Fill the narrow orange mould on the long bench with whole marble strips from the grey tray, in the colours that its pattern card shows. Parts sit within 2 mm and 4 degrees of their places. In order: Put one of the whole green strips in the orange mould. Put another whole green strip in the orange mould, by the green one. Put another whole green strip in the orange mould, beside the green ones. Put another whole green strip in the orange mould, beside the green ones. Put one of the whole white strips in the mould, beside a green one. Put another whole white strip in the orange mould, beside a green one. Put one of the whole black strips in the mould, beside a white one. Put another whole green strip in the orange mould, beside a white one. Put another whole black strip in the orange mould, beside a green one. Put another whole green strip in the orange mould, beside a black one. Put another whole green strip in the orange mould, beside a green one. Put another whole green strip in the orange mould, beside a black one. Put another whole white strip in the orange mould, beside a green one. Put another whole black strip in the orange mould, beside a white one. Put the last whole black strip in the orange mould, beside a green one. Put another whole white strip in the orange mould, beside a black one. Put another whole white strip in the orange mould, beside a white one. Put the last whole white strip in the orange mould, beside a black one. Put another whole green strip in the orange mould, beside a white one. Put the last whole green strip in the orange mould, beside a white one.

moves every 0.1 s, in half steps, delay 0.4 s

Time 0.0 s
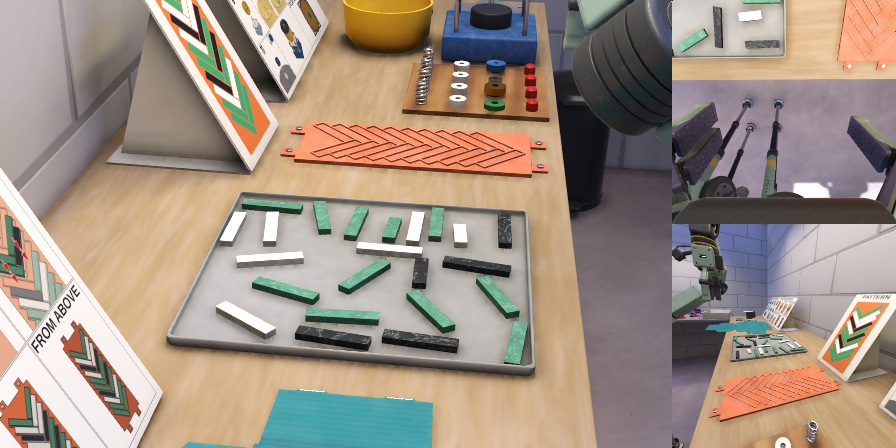C528 R567587533500600500515500599120e562569453

hold
B501498500
B504492500
B509484500
B513476500
B516469500
B518465500
B519464500
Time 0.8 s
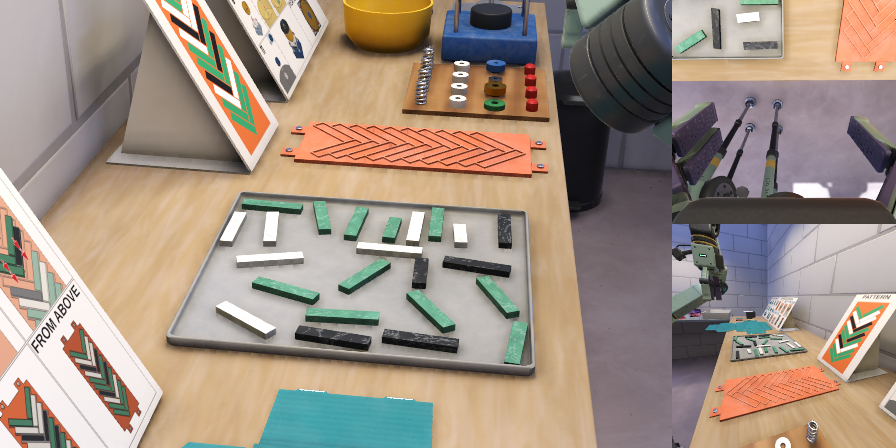C528 R567587535500600500515500599120e562569455

B519463500
B519463500
B518467500
B515473500
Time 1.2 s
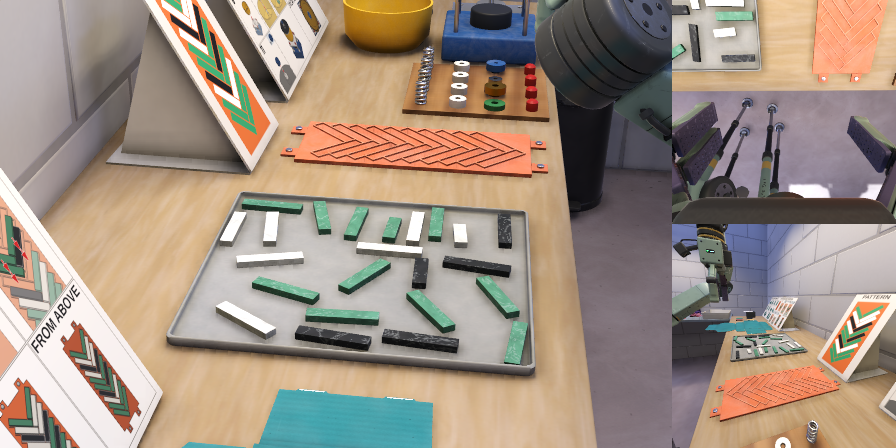C528 R561587550500600500515500599120e557569468

B512478501
B507485500
hold
hold
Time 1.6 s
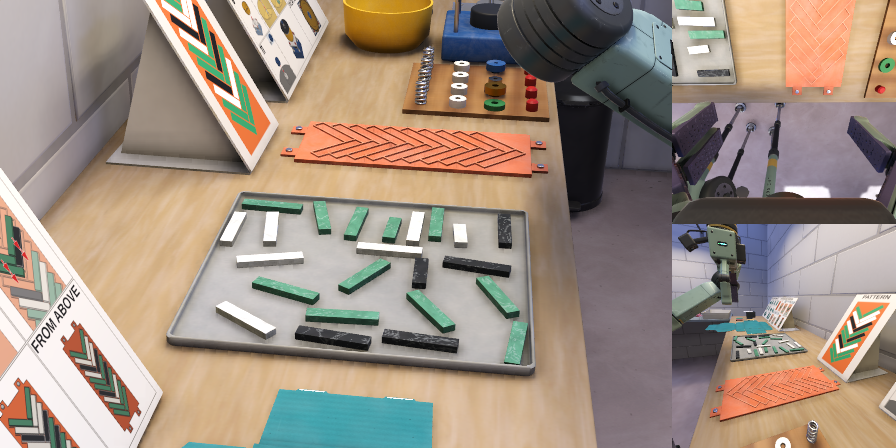C528 R556587566500600500515500599120e551569485

hold
hold
hold
hold
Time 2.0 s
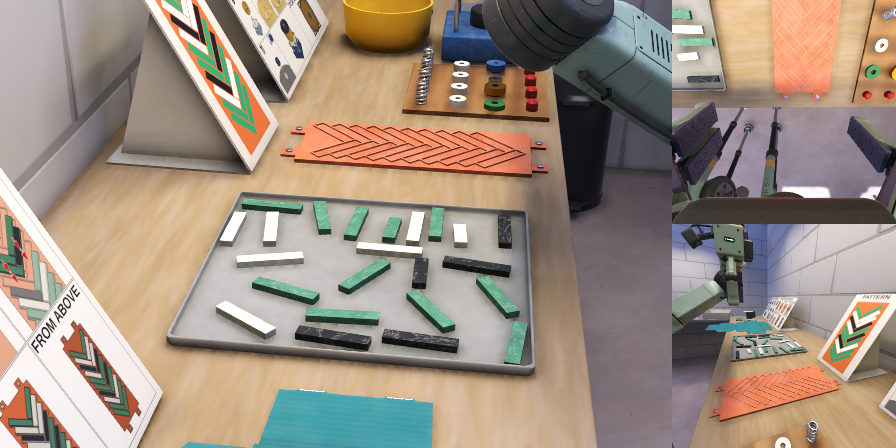C528 R554587572500600500515500599120e549569493

R488504489500488500488
R474510480500476500475
R459524468500464500500
R450536460500454500467
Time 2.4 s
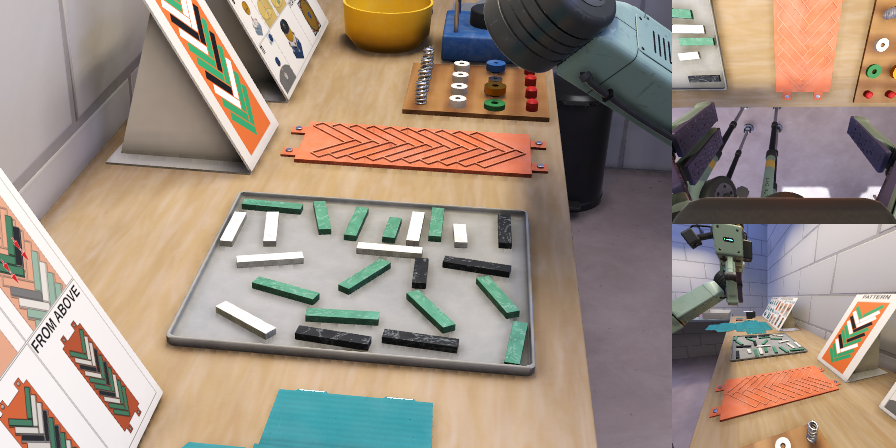C528 R554587571500600500515500599120e549569492

R442546457500446500500
R439550454500444500470
R438554452500444500500
R438558452500444500475
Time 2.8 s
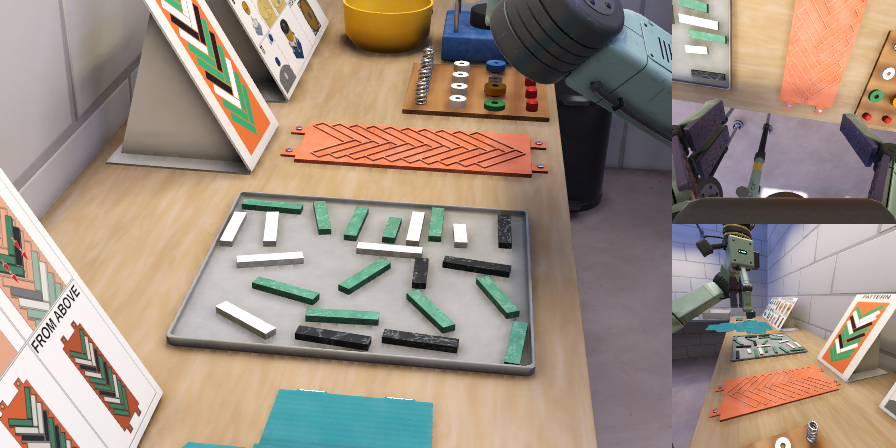C528 R547591566500600500493500600105e550570487

R441562453500444500500
R438566452501442502481
R438570452501442502500e516514460
R439572454500444500479
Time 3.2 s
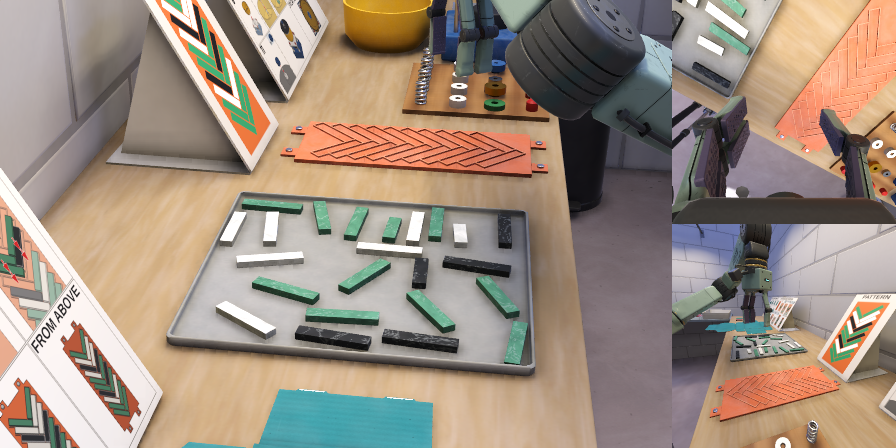C528 R534603556501600500453500588069e552574475

R439574454498446501500
R439576454499446503482
R451566462501456502500
R467550473501470502500
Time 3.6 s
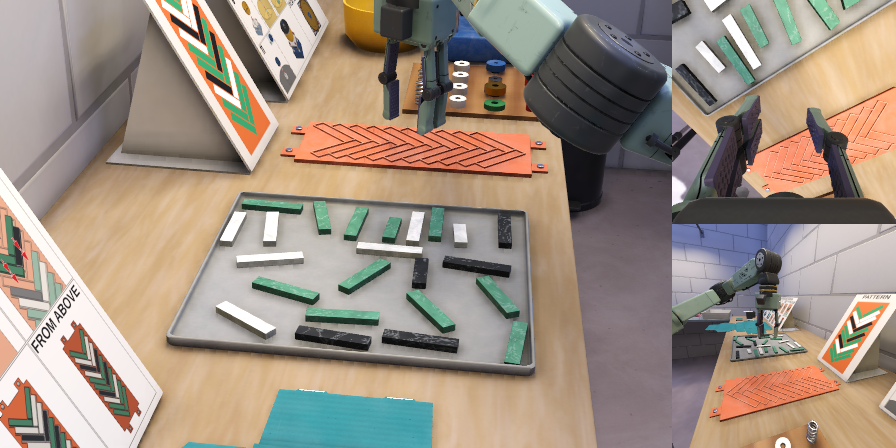C528 R520618545501600500419500559043e555578466

R485530486501484502500
R495516498500494500500
R500506500
hold
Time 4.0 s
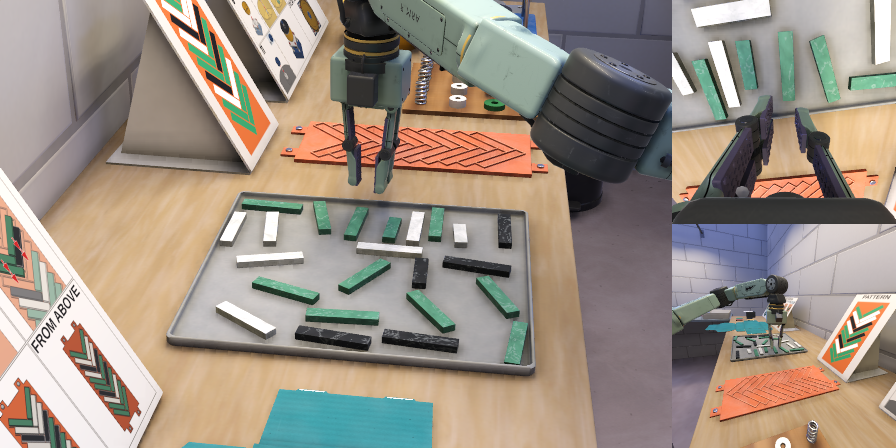C528 R508633536501600500404501526022e556584461

hold
hold
R500508500
R499518498500502500500
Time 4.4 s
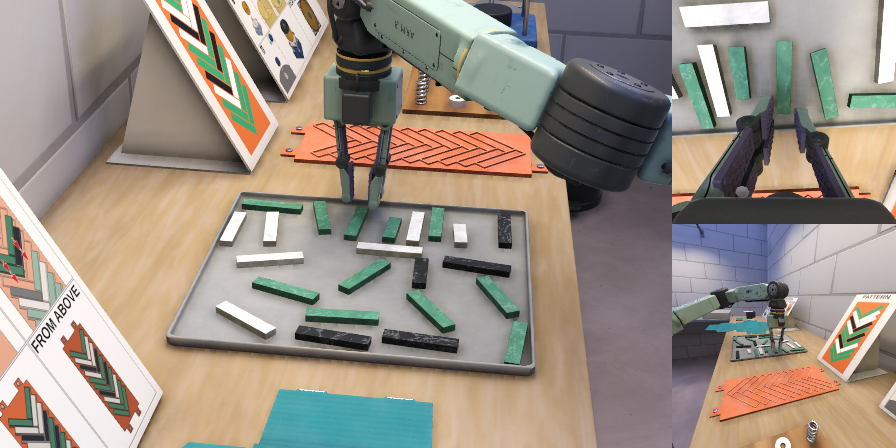C528 R507637535501600500402500521021e556585460

R501518497
R502512499
R500506500
hold
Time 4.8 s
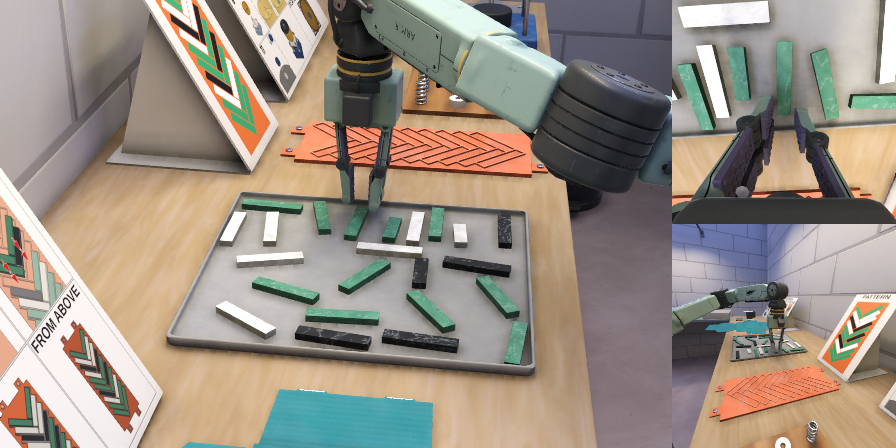C528 R507638535500600500402500522021e556586460

hold
R499500498500500500479
hold
R500500500
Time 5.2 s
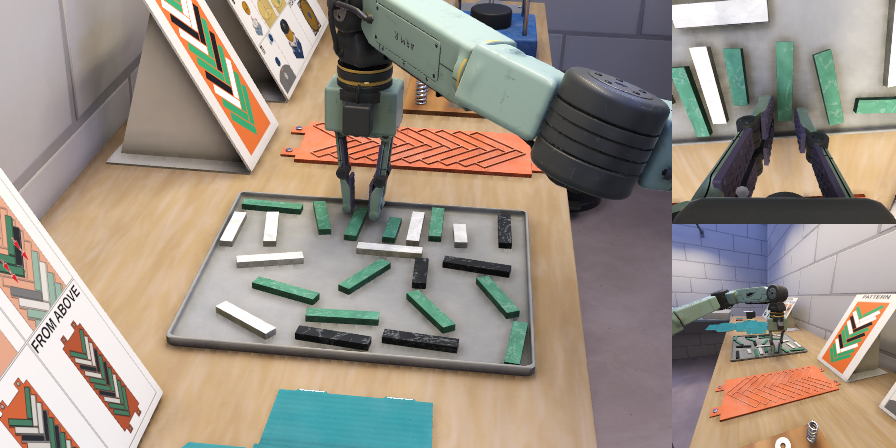C528 R507640535500600500403500522021e556587459

hold
hold
hold
hold
hold
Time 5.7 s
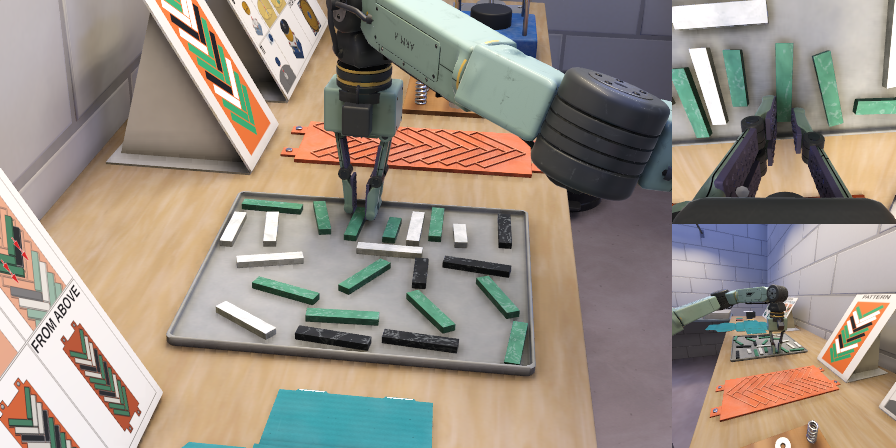C528 R507640535500600500403500522015e556587459

R500482500
R503466501500496500500
R512470509500482500500
R522480520499464498500
R535486532501442497500e497492510
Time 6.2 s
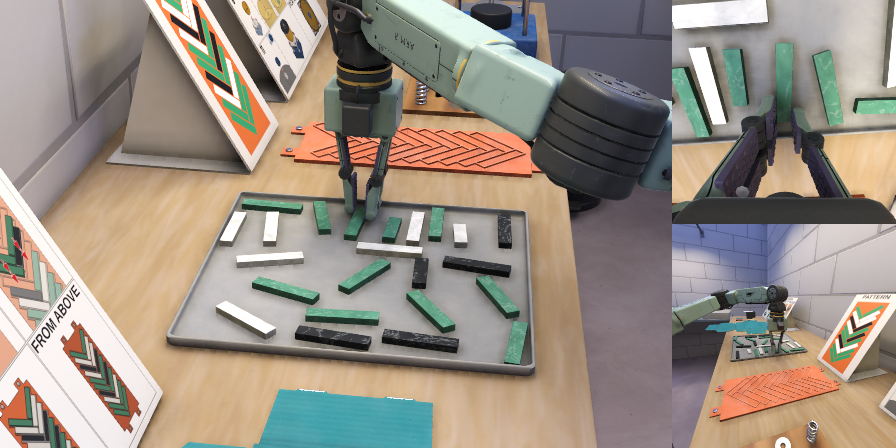C528 R507640535500600500403500522015e556587459

R546486541501424497500e497494510
R551490543502414495500e495496510
R555490546504408494500e493502509
R555494546505408496500e490510508
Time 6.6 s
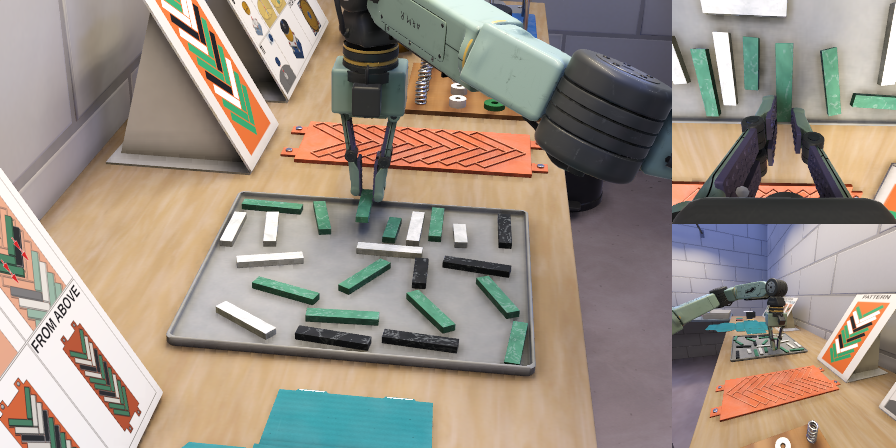C528 R510634537501600500400501508015e556583460

R555496548505408496500e489510510
R555498548506406498500e491500512
R555500546504406499500e488502515
R555502546506406500500e485508518
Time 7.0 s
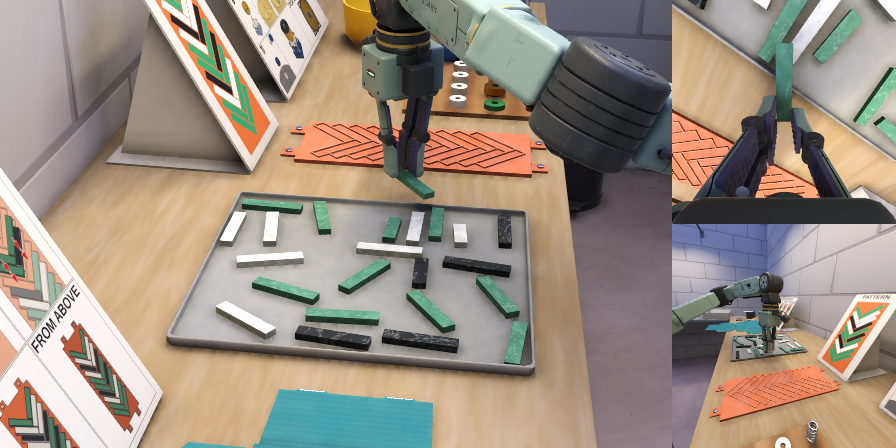C528 R521632547502600503415504447015e555582463

R555506548506406500500e486498526
R555508548504406501500e482494534
R552510545504410501500e479498542
R542512536504426501500e479502537
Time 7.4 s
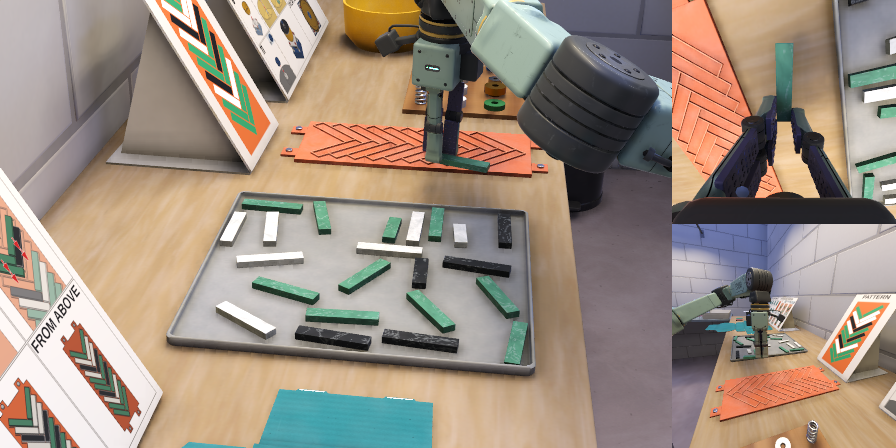C528 R533631557499600507470507405015e553583465

R530512525503446501500e480510533
R515510514503472501500e483520519
R504508505e487524507
R500506500e492516503
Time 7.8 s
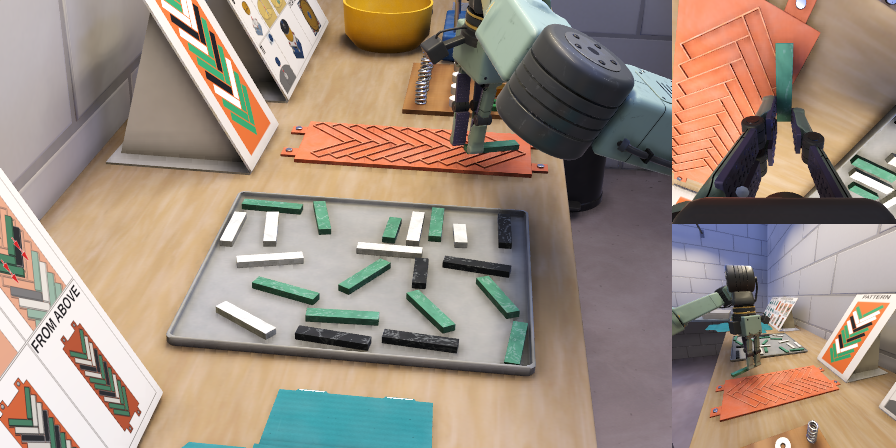C528 R545633567492599508538511408015e549582472

hold
hold
hold
R501512502
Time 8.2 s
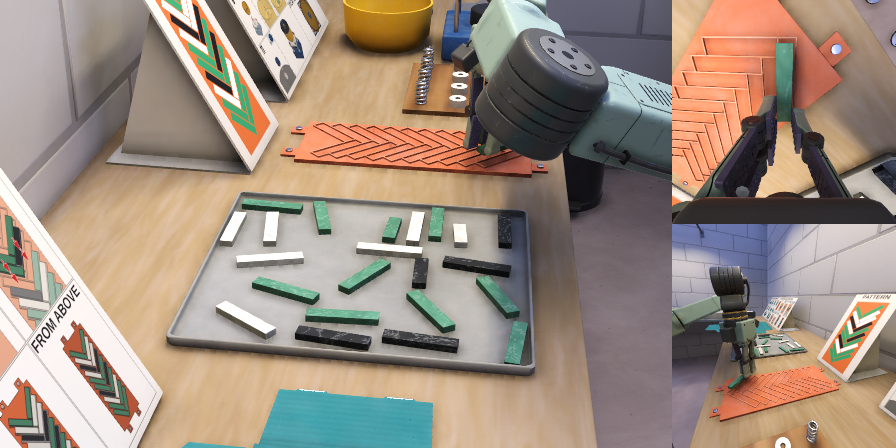C528 R549635571489599508559513421015e546586477

R501522504499500498500
R504518505
R504508505501500497500
R504504501500500494500
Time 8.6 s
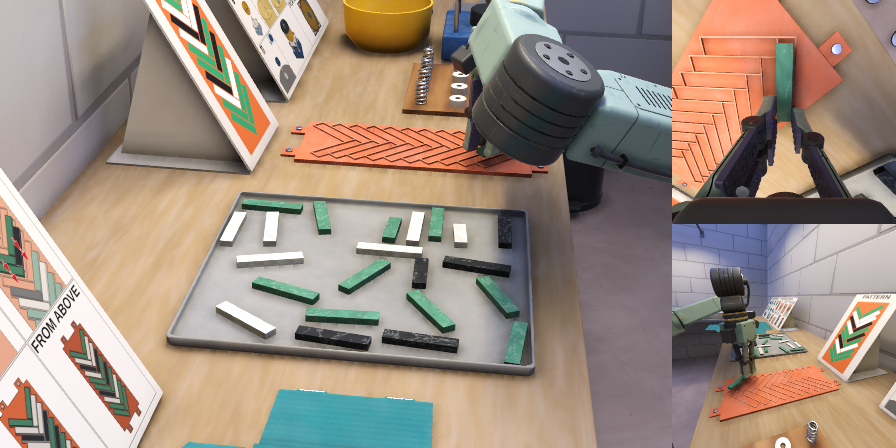C528 R549636571489599508559513420015e545586477

R503504497497500491500
R502504499490502489500
R497506503485502488500
R499504503488500491500
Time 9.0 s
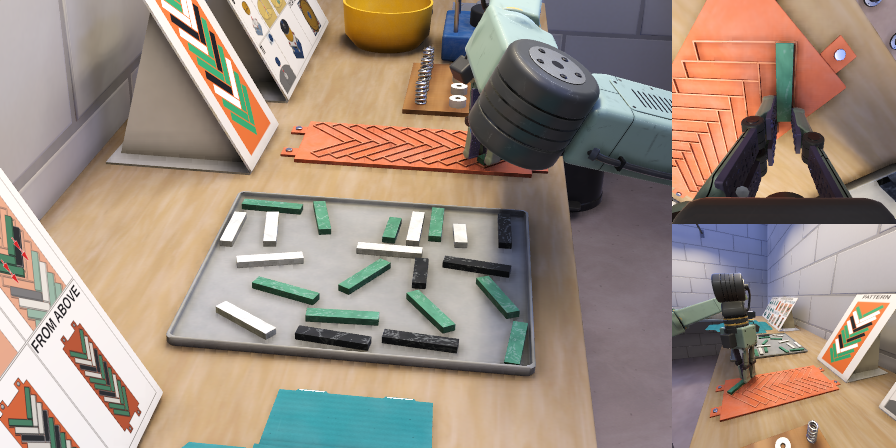C528 R549639572491599508560512421015e544588478

hold
R500502500
hold
R500502500500500500510
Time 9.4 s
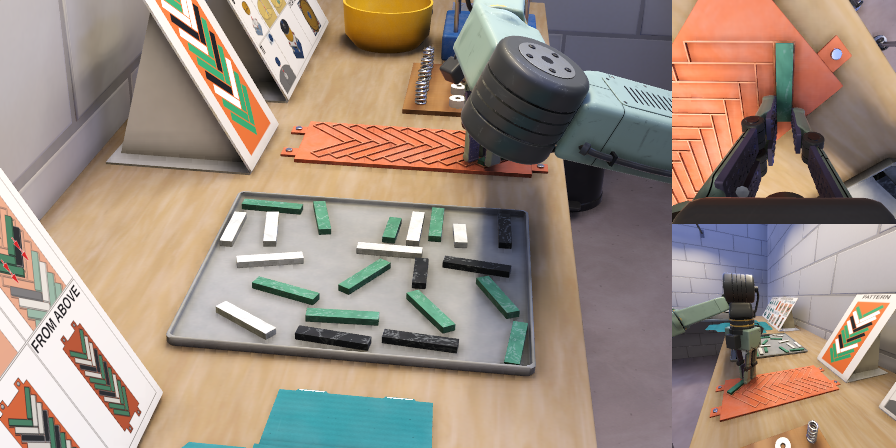C528 R549640572499600500560500420015e543588481

R500502500500500500507
hold
hold
R500498500
R500488500
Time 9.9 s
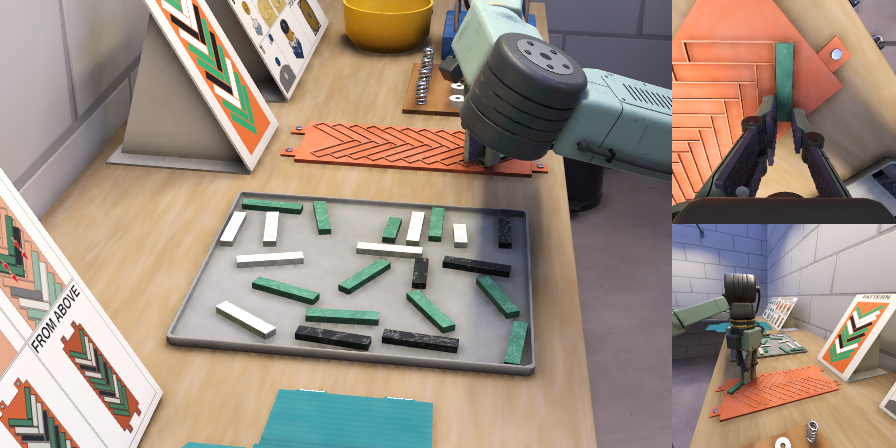C528 R549640572500600500560500420015e543588482

R497476497500504500500
R484474484500518500500
R467476472500536500500
R447480453499558498500
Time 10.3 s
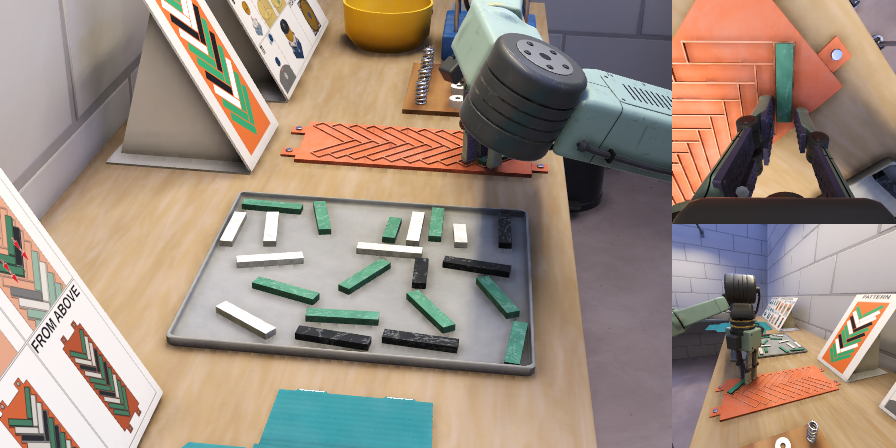C528 R549640572500600500560500420022e543588482

R432482439500578500500e516520450
R422486430500588500500e519520447
R420486424500592500500e513536453
R418492425500594500500e516526456
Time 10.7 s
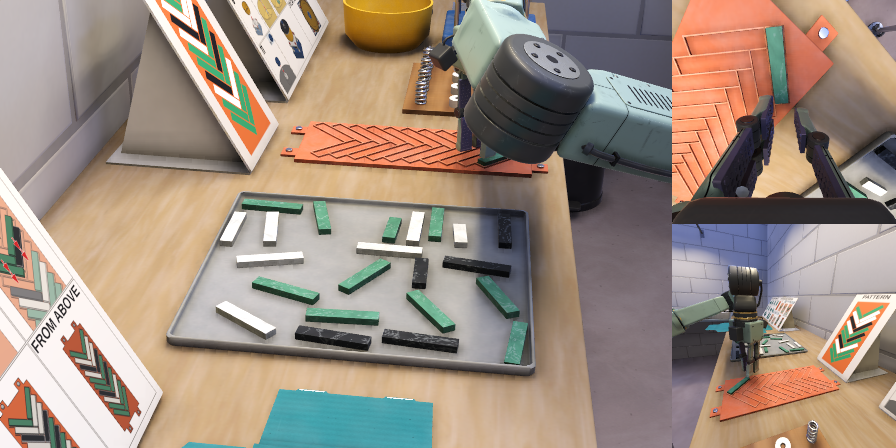C528 R546635569500600500548500412022e544588479

R422500430498590501500e521504463
R422502430499590503500e526488465
R423506432499588503500e520498472
R421510428499590503500e517496477
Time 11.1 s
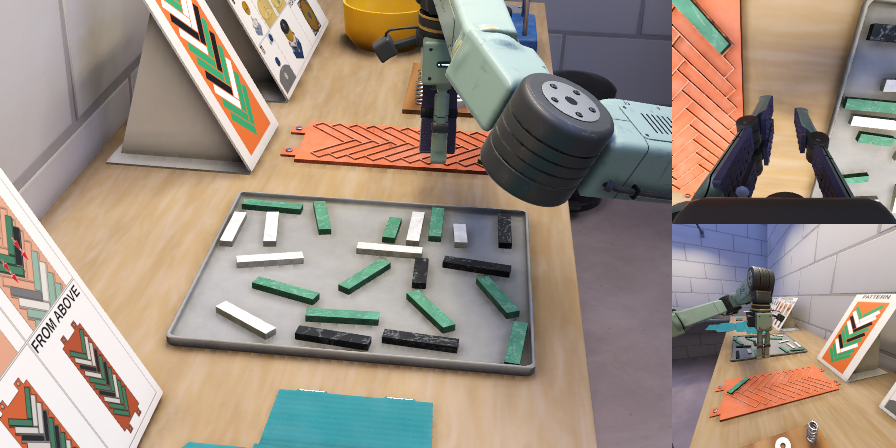C528 R529631554500600500486501401022e547595468

R422514430500590500500e512504481
R434516441500576500500e509500488
R449520452498560501500e512484492
R469518473499536503500e513476493
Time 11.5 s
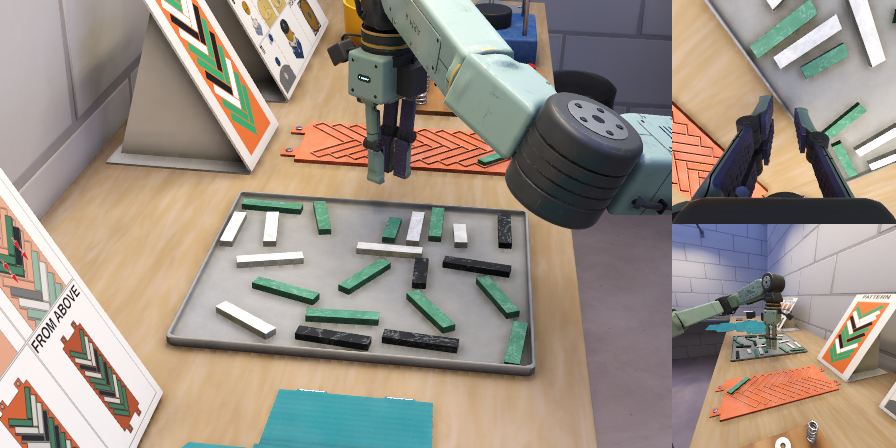C528 R512631538500600500427500432022e551595461

R488512491501514502500e509480497
R500508500e506488498
hold
R500500500
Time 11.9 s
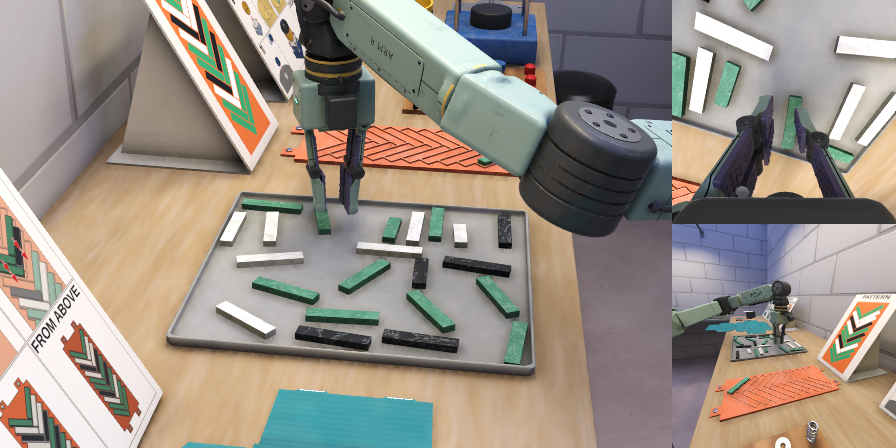C528 R497635525501600500402501482022e554594458

hold
hold
R500508500498502501500
R500516500498504501500
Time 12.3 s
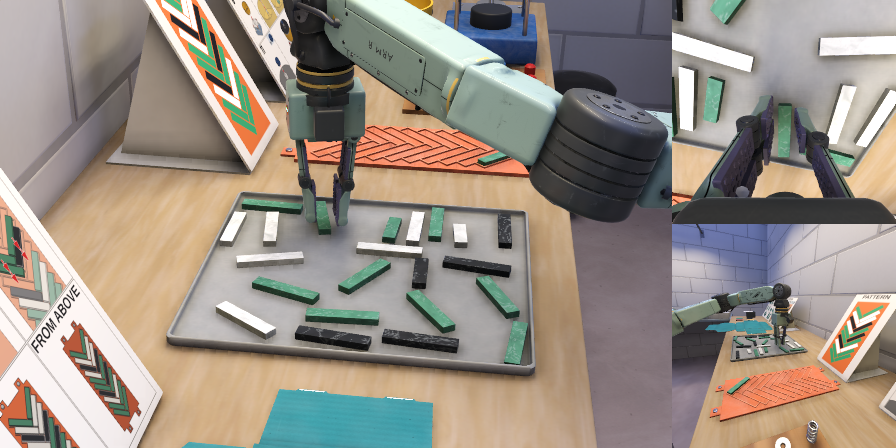C528 R496637523500600500401500488022e555591457

R500518500
R500514500
R500508500
hold
R500500500502500499479
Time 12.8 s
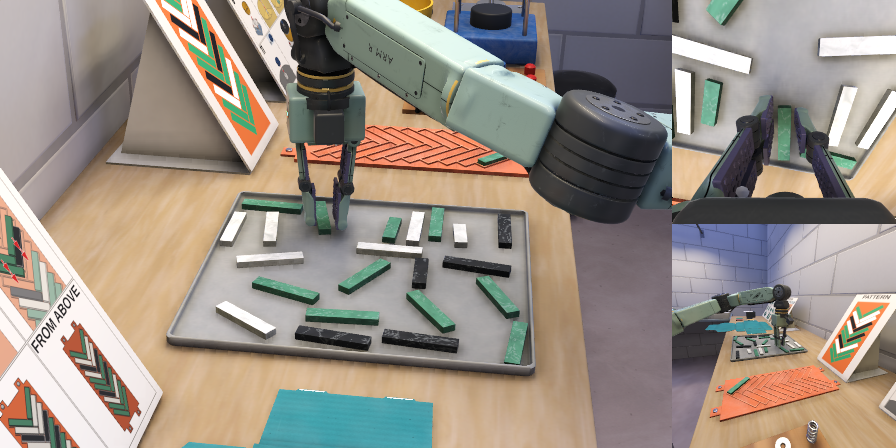C528 R496639523500600499401500489022e555592457

hold
R500500500500500500500
hold
hold
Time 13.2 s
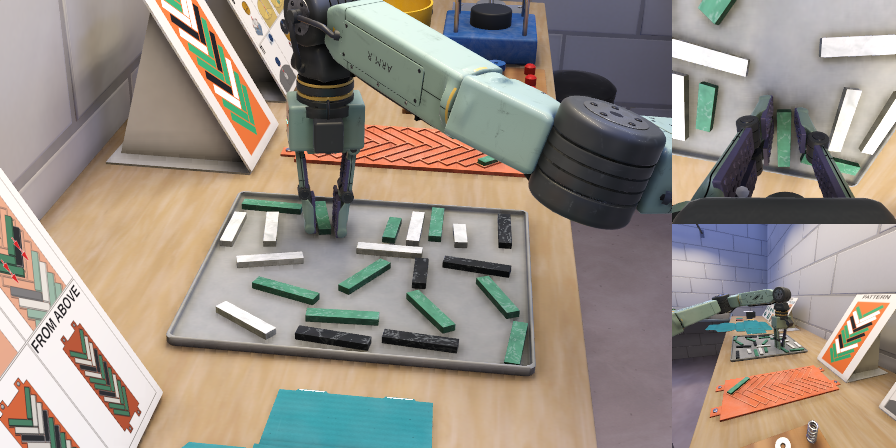C528 R496640523500600499401500489022e555593457

hold
hold
hold
R500484500
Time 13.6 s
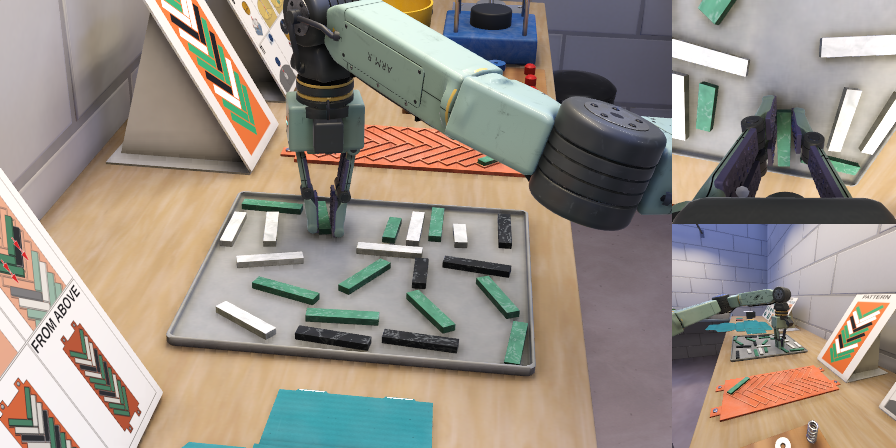C528 R496640523500600500401500489015e555593457

R503468503500504500500
R512470517500518500500
R525482534499534498500
R540486554499554496500
R550488569499570496500
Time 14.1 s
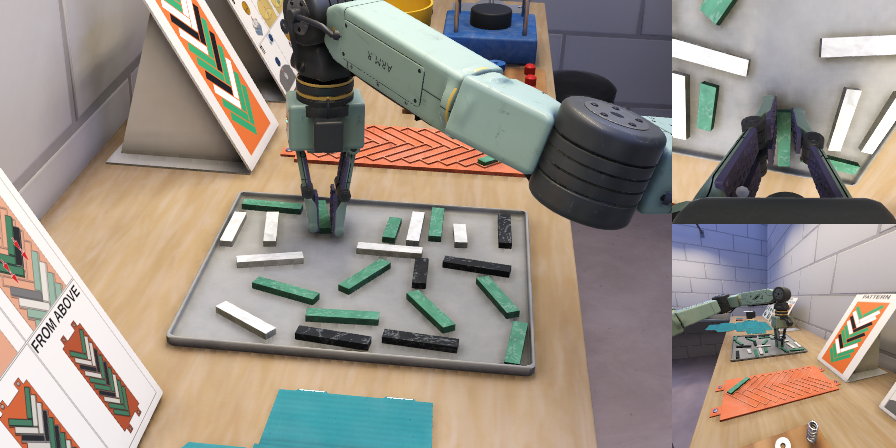C528 R496639523500600500401500489014e555592457

R558490581497580497500
R561490582497584497500
R561492582497584497500e478480550
R562494584497586497500e481470555
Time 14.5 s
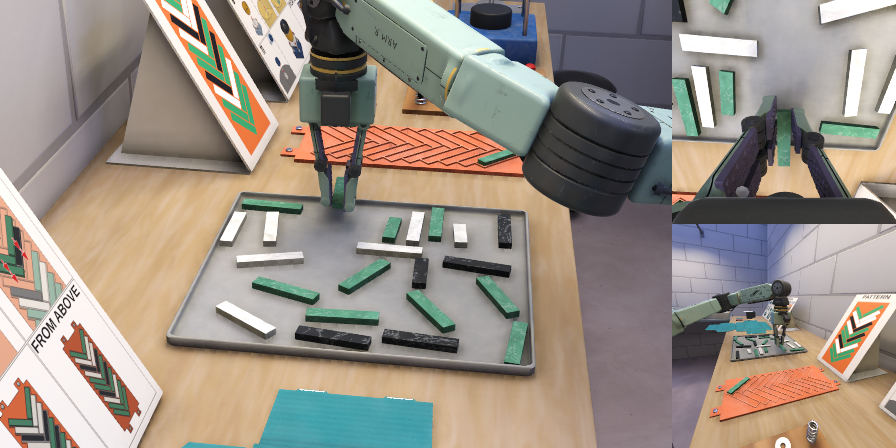C528 R501634530501600499401501515014e554591460

R562496586497586497500
R562498584497586497500
R561502582496586499500
R559502583496586499500
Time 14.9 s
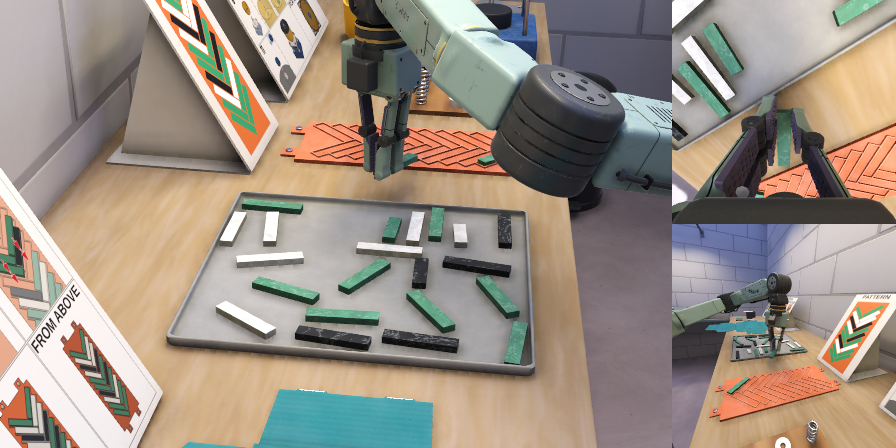C528 R514632548501600496429504570014e548589469

R562504586497586499500
R562506584498584501500
R562508584499586503500
R559510583499584503500e496490578
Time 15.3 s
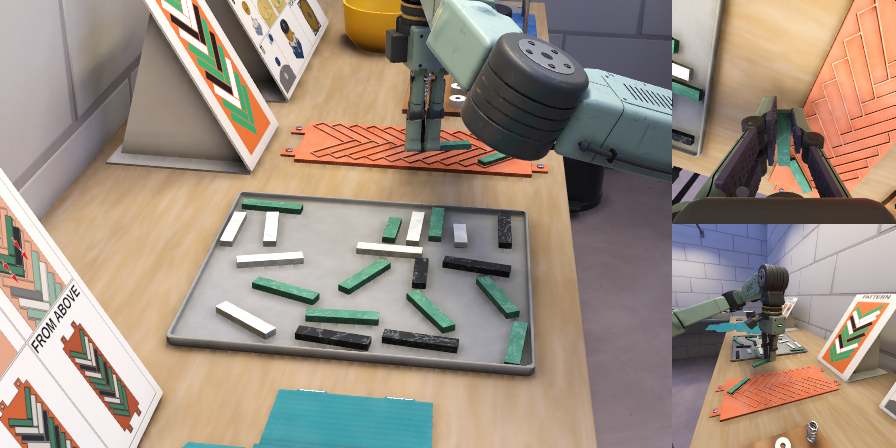C528 R528632567498600492487508599014e542588484

R547512566499566503500e506474557
R534510547501548502500
R517510524500526500500
R505510507
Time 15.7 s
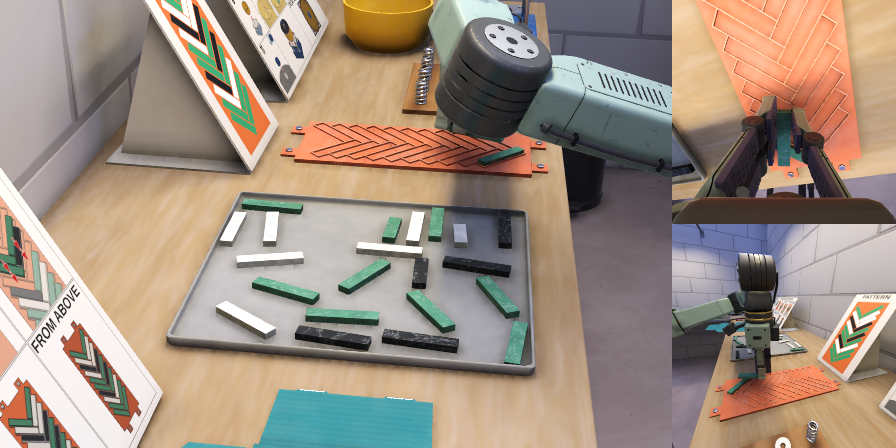C528 R542633586492599492551511586014e538589502

hold
hold
hold
R498512501502500499500
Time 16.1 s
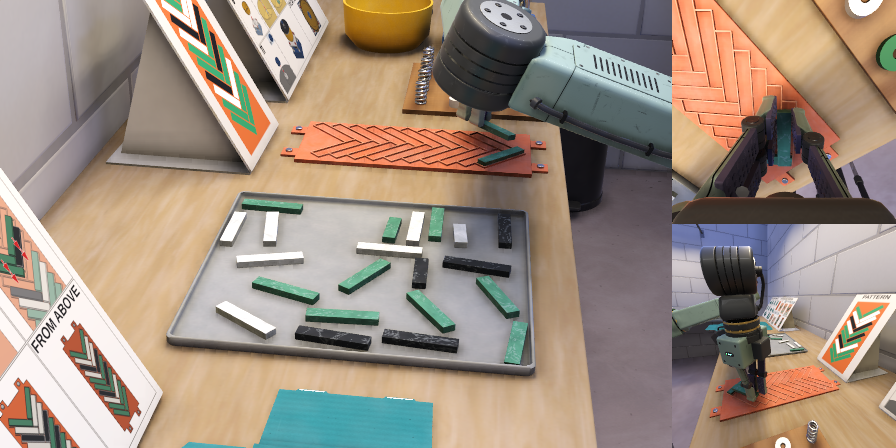C528 R549635597488599495579513560014e538587512

R497522503
R498518501500500500500
R504508499497500499500
R504504499498500494500
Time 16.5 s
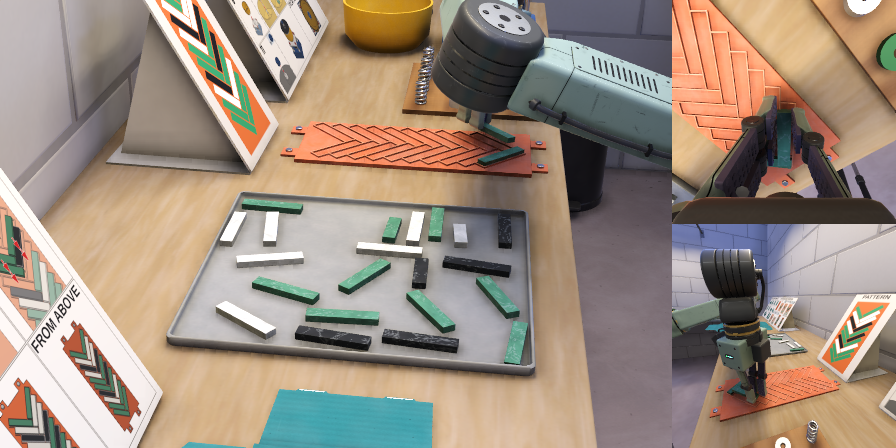C528 R550636597488599495579512560014e538587512

R503504501501500491500
R498504501508500487500
R496506499512500485500
R496504499509500488500
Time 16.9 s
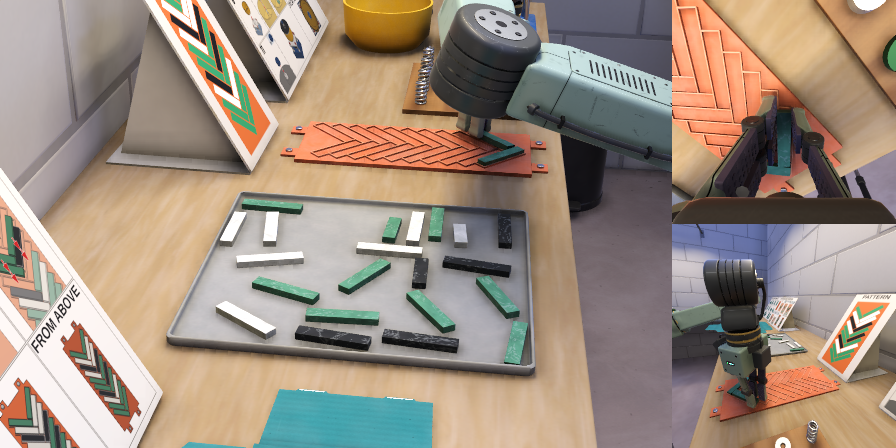C528 R550639597489599494579512560014e538589512

hold
hold
R500502500500500500510
R500502500500500500507
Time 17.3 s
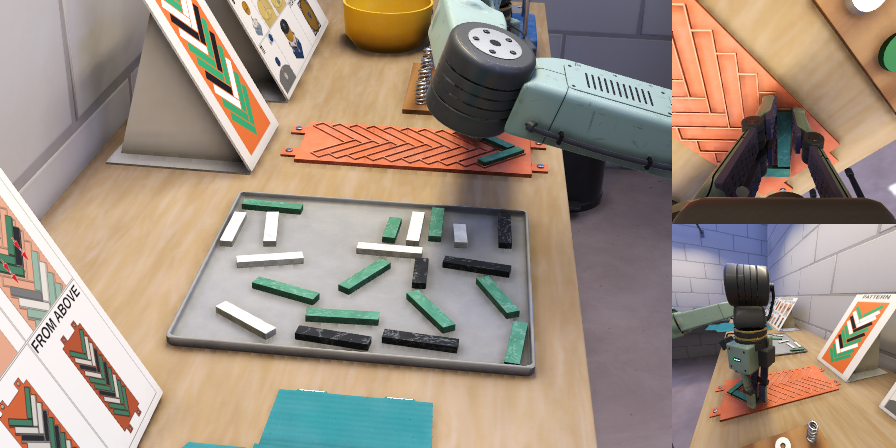C528 R549640597499600500580501560014e536593509

hold
hold
R500496500
R500486500
